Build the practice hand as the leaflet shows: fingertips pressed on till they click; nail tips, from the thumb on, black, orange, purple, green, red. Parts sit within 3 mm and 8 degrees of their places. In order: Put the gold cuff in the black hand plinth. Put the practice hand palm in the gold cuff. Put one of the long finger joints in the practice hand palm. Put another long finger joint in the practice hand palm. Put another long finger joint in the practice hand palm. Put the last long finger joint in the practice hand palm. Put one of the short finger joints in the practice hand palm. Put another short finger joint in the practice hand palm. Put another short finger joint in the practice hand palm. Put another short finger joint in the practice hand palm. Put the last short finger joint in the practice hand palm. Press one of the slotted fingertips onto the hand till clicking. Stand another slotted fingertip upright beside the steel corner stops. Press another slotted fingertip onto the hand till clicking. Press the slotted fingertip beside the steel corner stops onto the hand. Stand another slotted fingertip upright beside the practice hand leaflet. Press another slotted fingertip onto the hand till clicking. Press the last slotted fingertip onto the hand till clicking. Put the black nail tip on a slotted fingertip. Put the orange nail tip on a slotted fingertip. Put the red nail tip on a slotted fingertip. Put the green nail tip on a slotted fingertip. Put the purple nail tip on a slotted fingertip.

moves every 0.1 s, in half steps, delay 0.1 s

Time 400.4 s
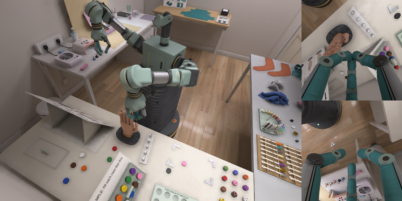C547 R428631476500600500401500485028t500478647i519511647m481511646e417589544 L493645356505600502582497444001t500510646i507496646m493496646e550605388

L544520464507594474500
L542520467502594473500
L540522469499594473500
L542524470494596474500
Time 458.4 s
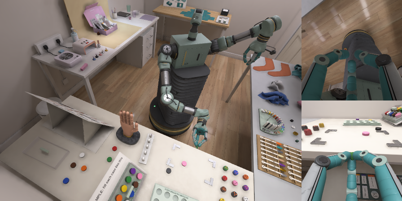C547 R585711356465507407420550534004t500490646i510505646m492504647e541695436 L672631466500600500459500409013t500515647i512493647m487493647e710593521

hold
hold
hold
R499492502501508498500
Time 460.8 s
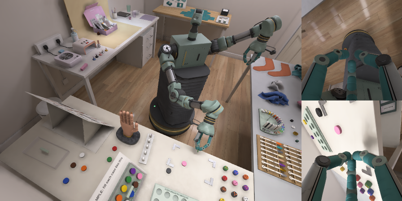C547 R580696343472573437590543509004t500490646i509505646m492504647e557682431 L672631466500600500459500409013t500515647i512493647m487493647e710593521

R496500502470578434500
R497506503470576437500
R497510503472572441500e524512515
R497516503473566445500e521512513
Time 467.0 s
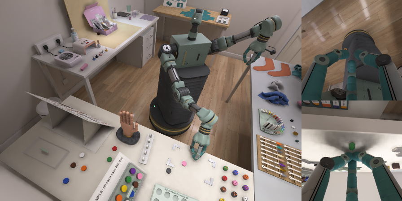C547 R576707335479578441569469434000t500494647i507505648m494505648e564680433 L672631466500600500459500409013t500515647i512493647m487493647e710593521

R503498518
R503498518
R503498518
R501498517
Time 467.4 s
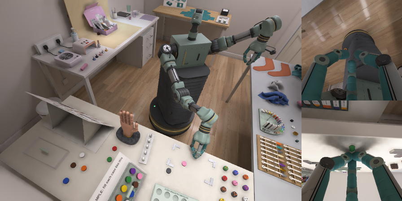C547 R577707337480578442569469434000t500494647i507505648m494504648e564682434 L672631466500600501459500409013t500515647i512493647m487493647e710593521

R501498517
R501498517
R503498518e497508500
R503498518
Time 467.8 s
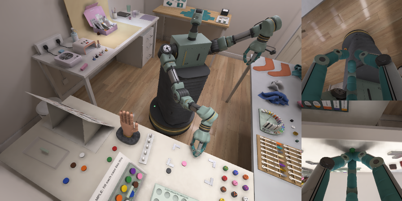C547 R578707339479579442569469434000t500494647i507504648m494504648e564685435 L672631466500600500459500409013t500515647i512493647m487493647e710593521

R501498517
R503498515
hold
hold
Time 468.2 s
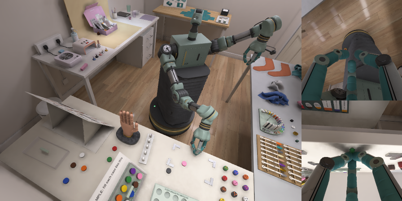C547 R579707342479579442569469434000t500494647i507504648m494504648e564687436 L672631466500600500459500409013t500515647i512493647m487493647e710593521

hold
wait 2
R499498507
R499498510
R501498511
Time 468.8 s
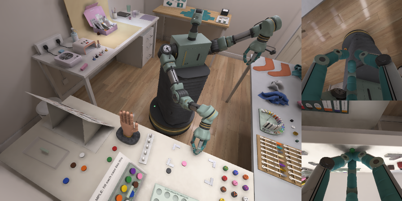C547 R579707342479579442569469434000t500494647i507504648m494504648e564687436 L672631466500600500459500409013t500515647i512493647m487493647e710593521

R502498513
R502500513
R501500514
R501500514
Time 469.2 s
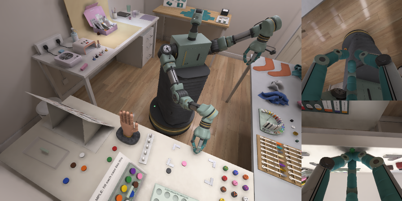C547 R580707344479578442569469434000t500494647i507504648m494504648e564689437 L672631466500600500459500409013t500515647i512493647m487493647e710593521

R500500513
R501500508
hold
hold
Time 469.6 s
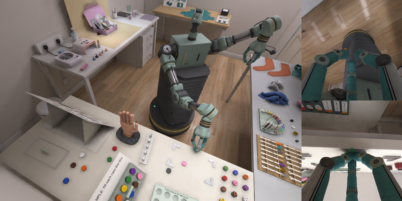C547 R580707346479578441569469434000t500494647i507505648m494504648e564690438 L672631466500600500459500409013t500515647i512493647m487493647e710593521

hold
R497490503t500510495i488492493m513492492
R497480503t500514492i484490489m517489488
R497470503t500508494i489493492m511493491
R496460502500500500500t500498498i499499497m501499497
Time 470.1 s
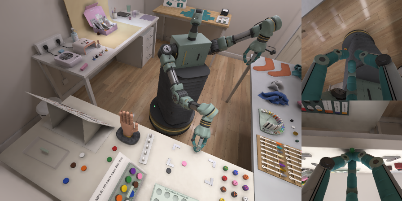C547 R580706346479579442569469434000t500494647i506504647m494504648e564690438 L672631466500600501459500409013t500515647i512493647m487493647e710593521

R499454504502496504500t500491499i506503499m494503499
R500452506501488511500t500492500i507504500m493504500e495476485
R501462508502476523500
R501476508502464534500
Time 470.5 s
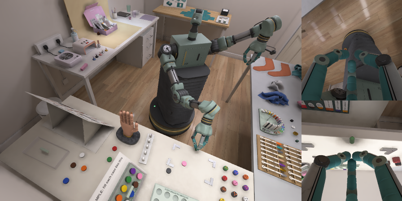C547 R581700346479578442571471436007t500488646i510506646m490506646e564687436 L672631466500600500459500409013t500515647i512493647m487493647e710593521

R502488510504456541500
R504494511505452544500
R502496513506450545500
R502496513505450546500e476514500
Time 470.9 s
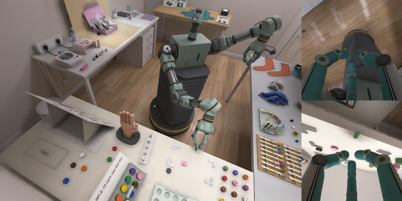C547 R581697347477575438587488453014t500485646i513508646m487508647e562688436 L672631466500600500459500409013t500515647i512493647m487493647e710593521

R502498513503452545500e473514501
R502500513503452545500e472514499
R502500513505452546500
R504498511506454548500
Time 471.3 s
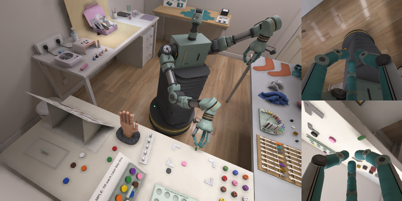C547 R582697349476570433597514479014t500485646i513508646m487508647e557690436 L672631466500600500459500409013t500515647i512493647m487493647e710592521

R504500511508456549500
R504500511507458551500
R501502511507460553500
R502502513505460552500e477502496
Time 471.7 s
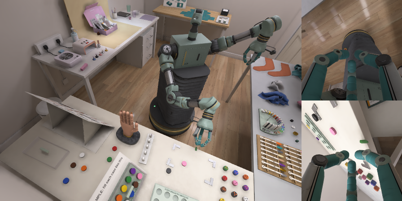C547 R583697350474565429591541504014t500485646i513508646m487508647e554692436 L672631466500600501459500409013t500515647i512493647m487493647e710593521

R501502511508460552500e473500495
R501502511508458552500e471500496
R501502511508458552500e474502496
R501504511507458553500e473502498
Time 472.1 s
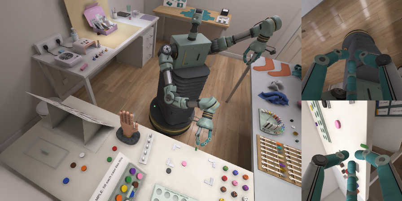C547 R583698352472560425572565525014t500485646i513508646m487508647e549692435 L672631466500600500459500409013t500515647i512493647m487493647e710593521

R504506511507462553500e477498496
R502506510508464555500
R502506510510466556500
R501506511510466556500
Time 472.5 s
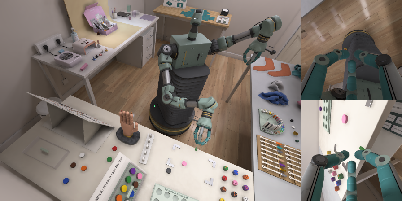C547 R584699353472555421541581541014t500485646i513508646m487508647e545692434 L672631466500600500459500409013t500515647i512493647m487493647e710593521

R502506510510468556500
R502506510510468556500
R501508508510468556500e482490493
R499510510510466556500e480490493
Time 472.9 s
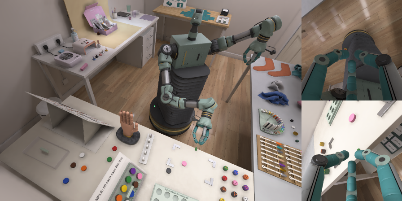C547 R584700354470549418505586550014t500485646i513508646m487508647e542691434 L672631466500600500459500409013t500515647i512493647m487493647e710593521

R499512510511468557500
R501514511510468559500
R500522513510470559500
R498528514513472559500
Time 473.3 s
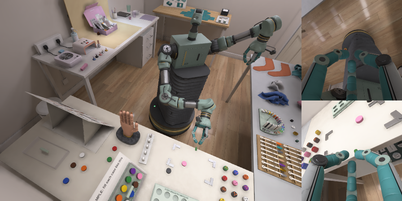C547 R585702356470544415468579553014t500485646i513508646m487508647e539689432 L672631466500600500459500409013t500515647i512493647m487493647e710593521

R497532513513474559500e490498499
R498532511513474556500e491496498
R496528510509478548500
R498520509507484535500
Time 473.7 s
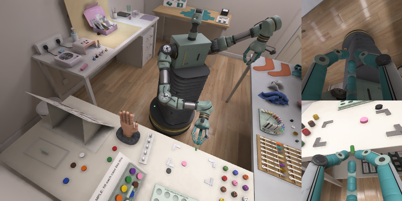C547 R585707357469540413436559550014t500485646i513508646m487508647e537689432 L672631466500600500459500409013t500515647i512493647m487493647e710593521

R498510506503490521500
hold
R497500503
hold
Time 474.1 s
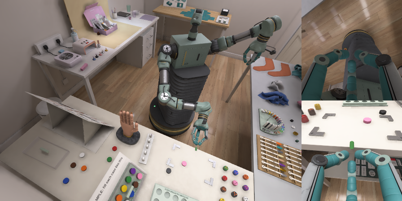C547 R585710358470537412424547546014t500485646i513508646m487508647e536689432 L672631466500600501459500409013t500515647i512493647m487493647e710593521

hold
hold
R498496496501504498500
R496496489501506498500
R495496485
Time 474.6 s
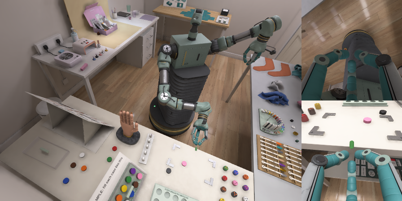C547 R585710358470537412424546546014t500485646i513508646m487508647e536689432 L672631466500600500459500409013t500515647i512493647m487493647e710593521

R492496482
R492496482
R492496482
R492496485
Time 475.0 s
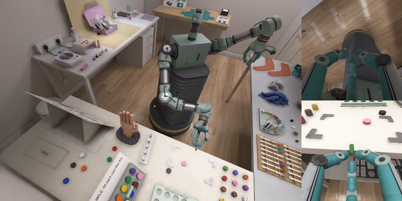C547 R584710355468538413426546548014t500485646i513508646m487508647e537689432 L672631466500600500459500409013t500515647i512493647m487493647e710593521

R492498485
R492496488
R494496489
hold
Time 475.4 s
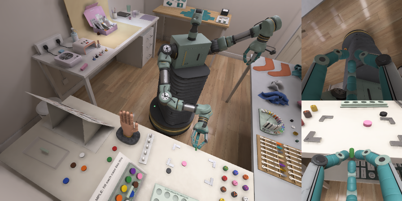C547 R583710352468538413426546548014t500485646i513508646m487508647e537689432 L672631466500600500459500409013t500515647i512493647m487493647e710593521

hold
hold
R499498502t500504500i497498500m504498500
Rt500505500i496498500m504497500
Ri496498500m504497500
